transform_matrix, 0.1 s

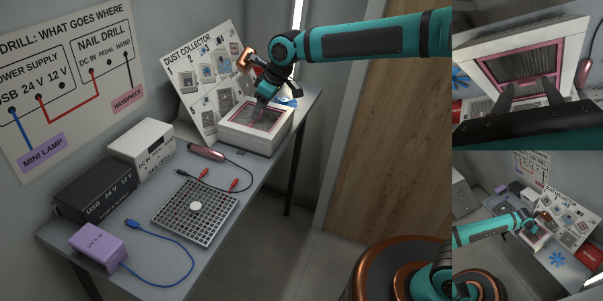R 665 -271 93, 31 -8 -95, 26 97 0, 56. Camera 564 585 621, 18 -76 -63, -97 -23 -1
matrix: -0.916 0.262 0.305 0.665 0.249 0.965 -0.082 -0.271 -0.316 0.001 -0.949 0.093; gripper: 0.056

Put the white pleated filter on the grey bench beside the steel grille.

matrix: -0.915 0.262 0.306 0.667 0.248 0.965 -0.082 -0.272 -0.317 0.001 -0.948 0.086
